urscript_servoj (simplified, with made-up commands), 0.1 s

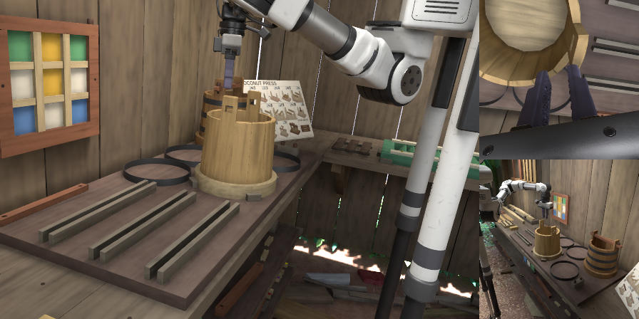R joints -49 111 77 118 66 94 88, 627 -90 322, -1 5 -100, -35 94 5, 19. Torso joints 688. Base. Camera 277 889 430, 28 -92 -29, -94 -32 10
servoj([-0.8604, 1.9379, 1.3457, 2.0593, 1.1481, 1.6346, 1.5410])
rq_move(211)
set_torso([0.688])
set_base([0.000, 0.000, 0.0000])

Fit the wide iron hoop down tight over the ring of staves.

servoj([-0.7850, 1.9259, 1.3823, 1.9813, 1.1631, 1.6264, 1.2434])
set_base([0.000, 0.000, -0.0001])
